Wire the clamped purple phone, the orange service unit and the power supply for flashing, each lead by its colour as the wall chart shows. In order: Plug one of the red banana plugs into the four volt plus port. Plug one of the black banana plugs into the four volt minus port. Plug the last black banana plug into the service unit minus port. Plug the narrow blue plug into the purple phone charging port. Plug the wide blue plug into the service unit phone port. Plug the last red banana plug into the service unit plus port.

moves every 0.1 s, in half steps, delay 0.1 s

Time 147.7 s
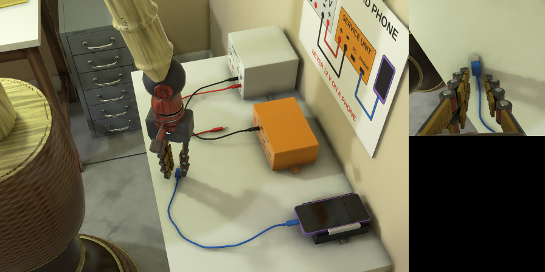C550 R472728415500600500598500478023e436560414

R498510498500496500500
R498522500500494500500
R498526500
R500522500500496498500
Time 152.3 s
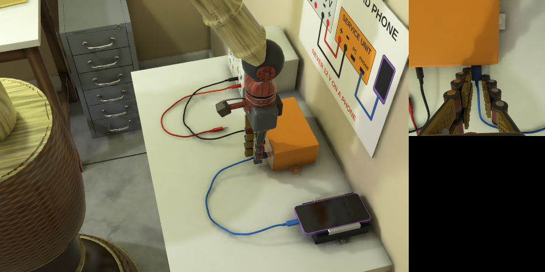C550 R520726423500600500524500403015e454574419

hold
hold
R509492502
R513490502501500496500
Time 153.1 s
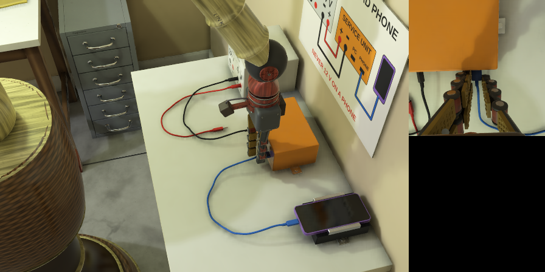C550 R521726423500600500524500403015e455575419

R519486504502500491500
hold
hold
R511492502499500496500
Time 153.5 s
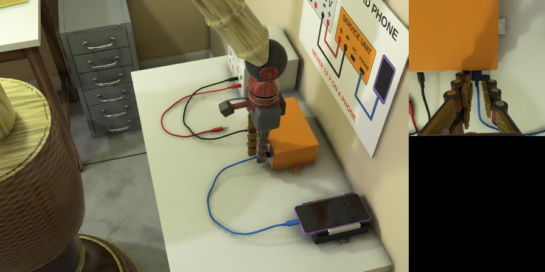C550 R521726423500600500524500403015e455575419

R504494499500500498500
R498498498500500500500
R493500497
R491500498
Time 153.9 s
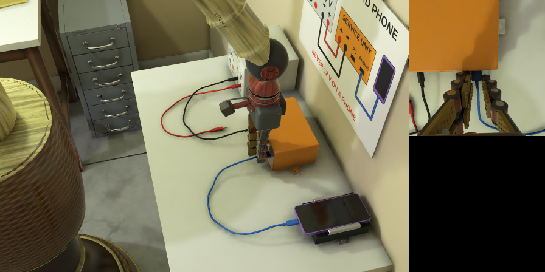C550 R521726423500600500524500403015e455575419

hold
hold
R494500499498500502510
R494500499498500502505
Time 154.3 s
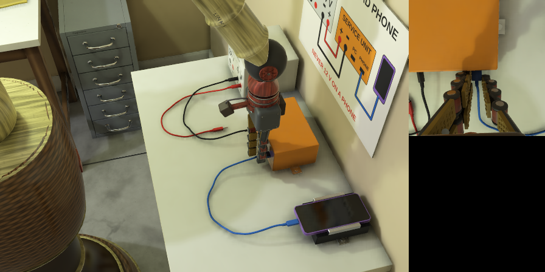C550 R521726423500600500524500403015e455574419

hold
hold
hold
hold
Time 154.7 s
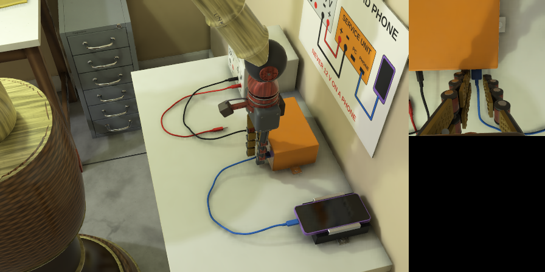C550 R520726423499600499524500403025e455575419

R492486502
R485472505
R469460520502500498500
R450464545502502498500
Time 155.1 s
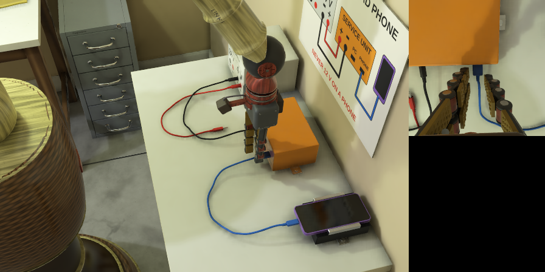C550 R518722425500600500524500403020e452571420

R431476573500504500500
R417494596
R418512602500504502500
R426526590500504500500
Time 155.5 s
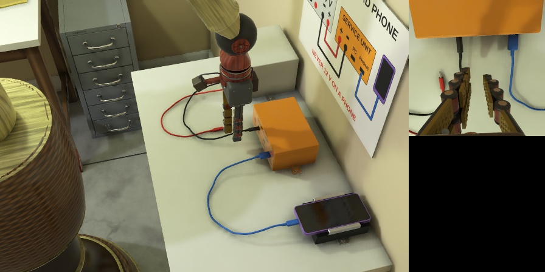C550 R503721442500600499522499402020e444565429

R442534567
R460534545502502502500
R476526523502502502500
R489512506
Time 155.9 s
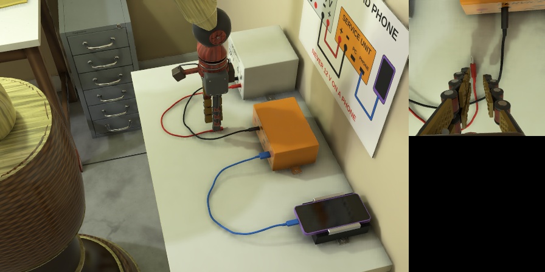C550 R495728452500600499520499402020e443568436

hold
R498496498
hold
hold
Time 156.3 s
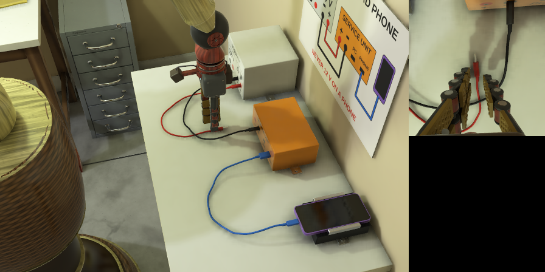C550 R494728453500600500520500402020e443568436

R498508498500498500500
R497520496500496500500
R495528497
R498524498502498500500
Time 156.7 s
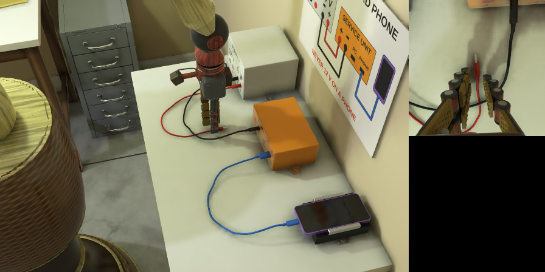C550 R494732452500600499521499402020e445571437

R498514498
hold
hold
R498500498500500500480
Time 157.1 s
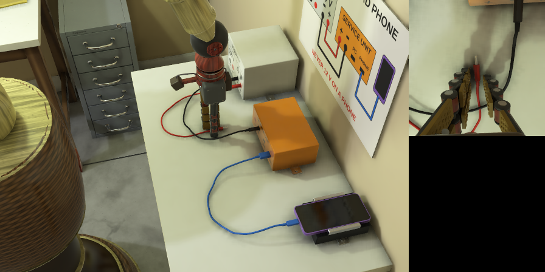C550 R494733453500600500522500402020e446572437

hold
hold
hold
hold
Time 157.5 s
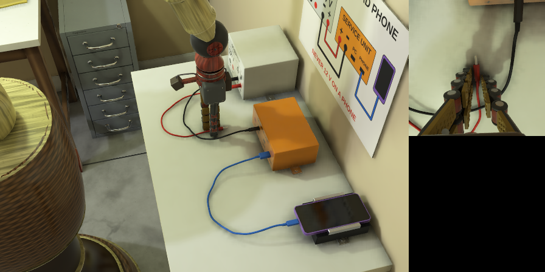C550 R494734453500600500522500402009e446572437

R500498498
hold
hold
hold
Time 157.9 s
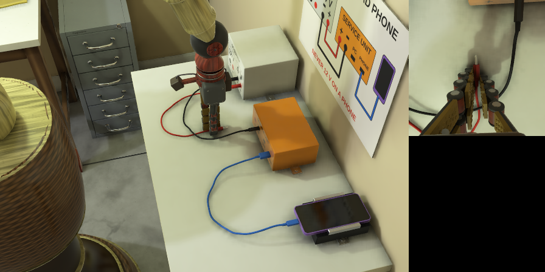C550 R494734453500600500522500402008e446572437

hold
R502480498
R505460495
R517434493
R526428489
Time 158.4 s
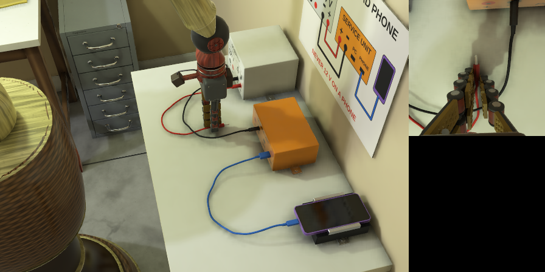C550 R495727452500600500522500402008e443568436

R549458490
R564500491
R559528499
R544524504
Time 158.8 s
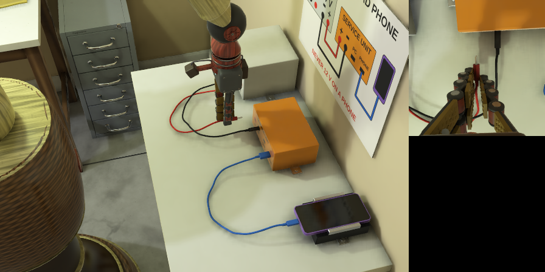C550 R506725451499600500522500402008e447570434

R519512502500498498500
hold
hold
hold
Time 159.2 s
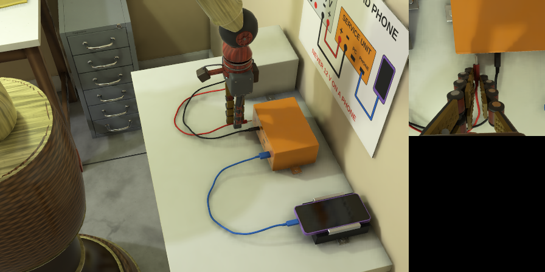C550 R509726451500600500523500403008e449572435

hold
hold
R500498498
hold
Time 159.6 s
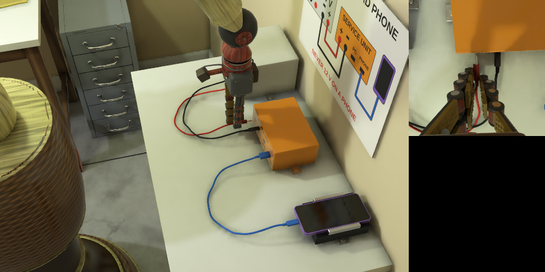C550 R509727451500600500523500403008e449572435

hold
R504496497500498500500
R510496498500496500500
R512496498
R508496500
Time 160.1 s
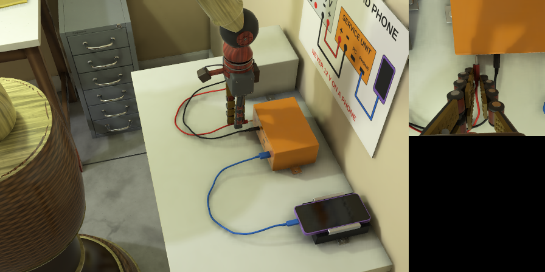C550 R510726451500600500524500403008e450573435

R508496500
R509496502
R508496500
R508496500502500498500
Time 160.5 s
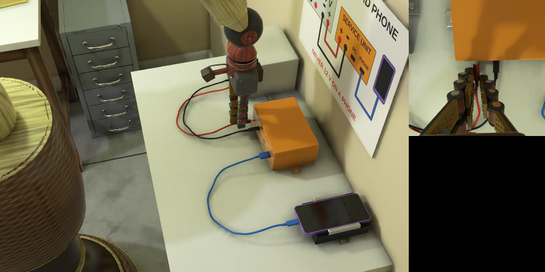C550 R511726451499600500524500403008e450573435

hold
hold
hold
R506496501500500498500
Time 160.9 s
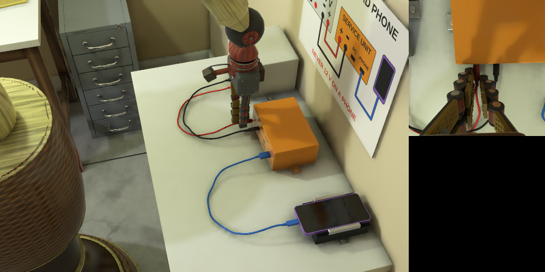C550 R512726452500600500524500403008e450573435

R513494502
R517492503501500496500
R519490502
R519490502
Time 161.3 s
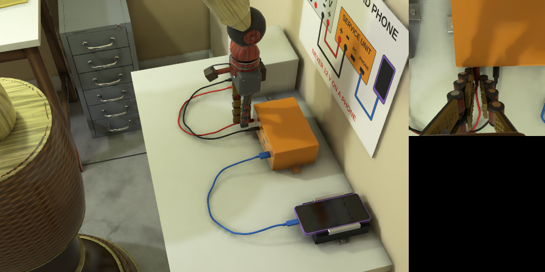C550 R514726452500600500524500403008e451574435

R519488504501500494500
R519490502
R521488504
hold
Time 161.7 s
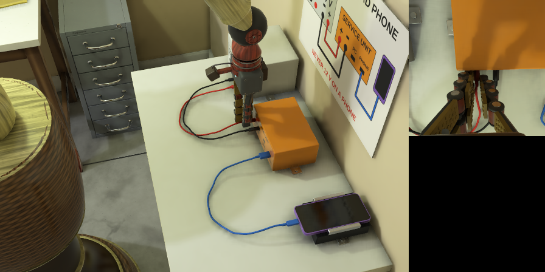C550 R514726452500600500525500403008e452575435

hold
R513492502501500496500
R502496500502500498500
R496498499500500500500
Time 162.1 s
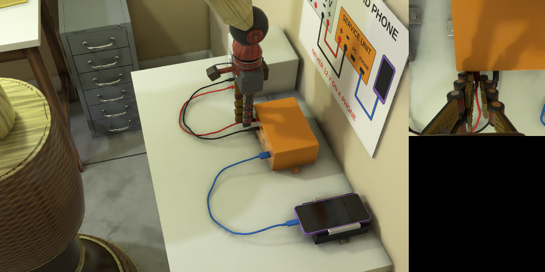C550 R515726452500600500525500403008e452575435

R491502498500500502500
R489502496
hold
hold
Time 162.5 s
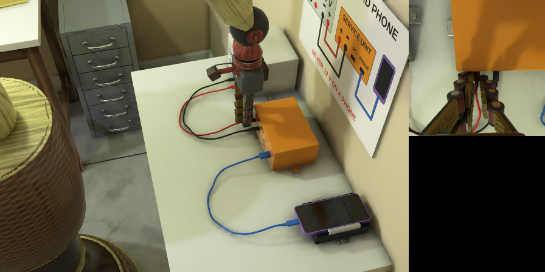C550 R515726452500600500525500403008e451574435

R498496498500500500500
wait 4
R498496498
hold
hold
R498496498500500500512
hold
hold
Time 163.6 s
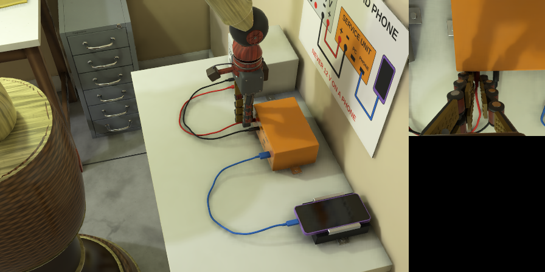C550 R515726452500600500525500403008e451574435

hold
hold
hold
R498494498
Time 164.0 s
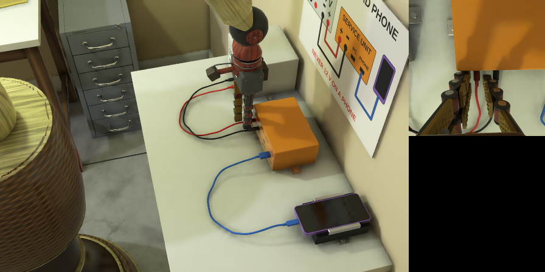C550 R515726452500600500525500403020e451574435

R489484496
R480466494
R473444489
R468424482
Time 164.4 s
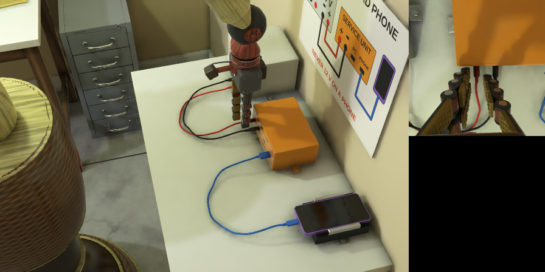C550 R512722451500600500525500403020e447569434

R453414469
R436408456
R422408446
R417410441
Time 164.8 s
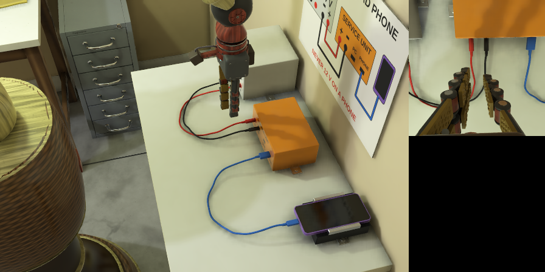C550 R502706445501600500525500403020e432555427

R415414441
R420418445
R431426452
R441438459
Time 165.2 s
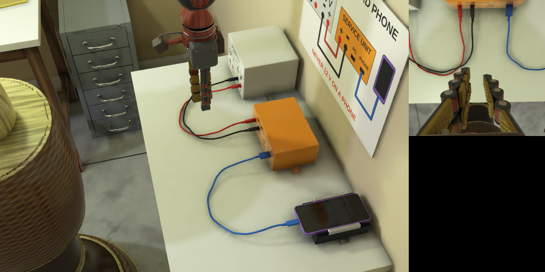C550 R486689434501600501525500403020e412542420

R457454470
R469468478
R486482489
hold
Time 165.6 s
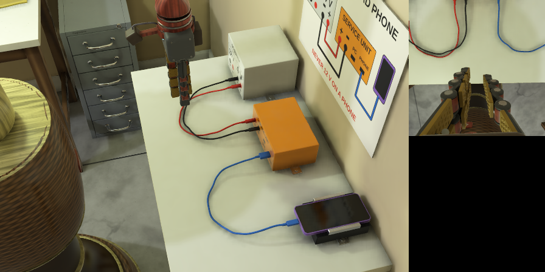C550 R478681428501600500525500403020e403539418

R498496498
R498498498
hold
hold
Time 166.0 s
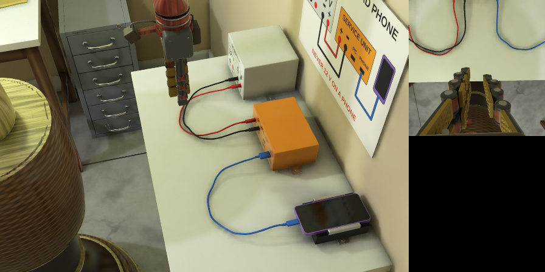C550 R478681428500600500525500403020e403539418

hold
R498496498
hold
hold
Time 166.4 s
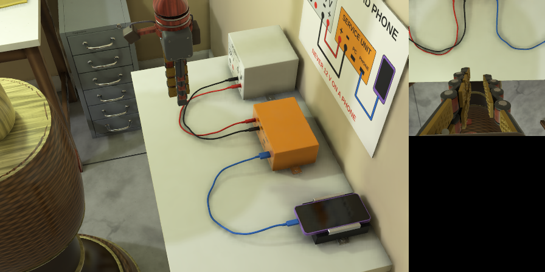C550 R478681428500600500525500403020e403539418

hold
hold
hold
hold
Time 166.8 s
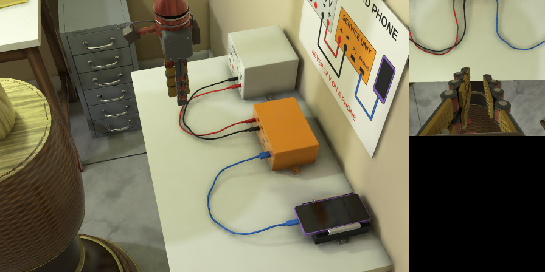C550 R478681428500600500525500403020e403539418

done
